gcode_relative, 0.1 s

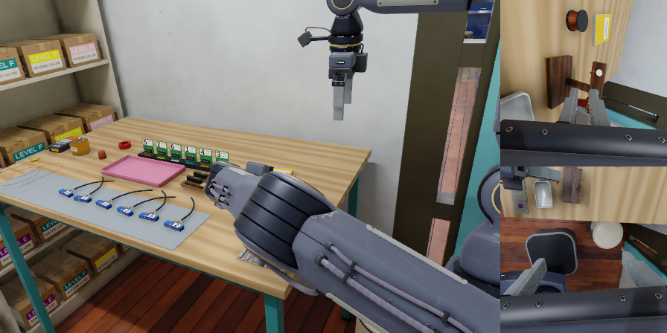R 380 -347 293, 0 0 -100, 0 -100 0, 110. L 529 -284 88, -15 -83 -53, -9 -53 85, 15. Camera 266 470 549, 35 -83 -44, -93 -36 -7

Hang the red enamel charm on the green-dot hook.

T2 G91 G1 X0.4 Y-2.7 Z-2.2 A-1.6 B0.1 C-0.2 S13.4
